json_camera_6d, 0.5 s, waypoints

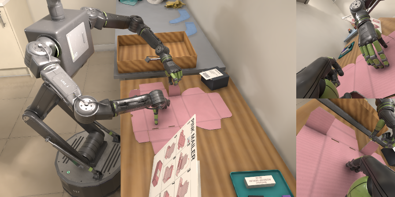R 53 81 1247, 6 76 65, 20 -64 74, 96, tips 17 -12 123, 21 106 124, 3 106 125, -13 107 122, -28 104 102. L 140 -67 1329, 23 95 19, -26 -13 96, 25, tips 16 -21 105, 16 -77 108, 6 -44 74, -10 -40 66, -21 -39 60. Base. Camera 1639, -3 -78 -62
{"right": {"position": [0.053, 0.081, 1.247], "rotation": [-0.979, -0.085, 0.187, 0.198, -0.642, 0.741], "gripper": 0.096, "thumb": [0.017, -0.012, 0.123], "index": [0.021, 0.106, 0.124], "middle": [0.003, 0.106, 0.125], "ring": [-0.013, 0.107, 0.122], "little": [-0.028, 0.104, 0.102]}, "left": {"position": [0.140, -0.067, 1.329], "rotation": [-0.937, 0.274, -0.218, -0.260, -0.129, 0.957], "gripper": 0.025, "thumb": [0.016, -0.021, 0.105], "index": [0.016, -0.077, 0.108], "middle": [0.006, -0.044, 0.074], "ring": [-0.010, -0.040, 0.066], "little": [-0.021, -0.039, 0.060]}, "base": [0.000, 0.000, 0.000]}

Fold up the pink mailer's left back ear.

{"right": {"position": [0.050, 0.096, 1.256], "rotation": [-0.978, -0.103, 0.183, 0.208, -0.611, 0.764], "gripper": 0.088, "thumb": [0.019, -0.004, 0.125], "index": [0.021, 0.106, 0.124], "middle": [0.003, 0.102, 0.127], "ring": [-0.013, 0.107, 0.122], "little": [-0.028, 0.104, 0.102]}, "left": {"position": [0.154, 0.011, 1.298], "rotation": [-0.943, 0.266, -0.199, -0.298, -0.413, 0.861], "gripper": 0.030, "thumb": [0.017, -0.016, 0.106], "index": [0.016, -0.078, 0.108], "middle": [0.006, -0.044, 0.074], "ring": [-0.010, -0.041, 0.066], "little": [-0.021, -0.038, 0.059]}, "base": [0.000, 0.001, 0.000]}
